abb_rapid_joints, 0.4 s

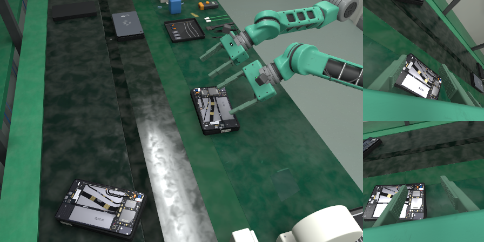R joints -21 -24 29 94 146 55 3, 539 -95 114, 82 4 -57, 12 -99 10, 80. L joints -21 -20 18 105 146 59 36, 525 95 131, 82 -5 -57, 23 -88 41, 80. Torso joints 315. Base. Camera 794 748 781, -13 -66 -74, -98 18 1
T_ROB_R: MoveAbsJ [-20.9,-23.6,29.1,93.5,145.5,54.9,2.9], vmax, fine, tool0;
T_ROB_R: g_MoveTo 80.0;
T_ROB_L: MoveAbsJ [-21.3,-20.3,18.5,104.7,145.6,59.1,36.2], vmax, fine, tool0;
T_ROB_L: g_MoveTo 80.0;
Set_torso [314.6];
Set_base [0.0,0.0,0.0];

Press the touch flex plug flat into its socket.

T_ROB_R: MoveAbsJ [-20.5,-23.8,29.1,93.7,145.7,54.8,2.4], vmax, fine, tool0;
T_ROB_L: MoveAbsJ [-21.7,-20.1,18.4,104.5,145.4,59.2,36.7], vmax, fine, tool0;
Set_base [-1.2,68.2,-2.9];
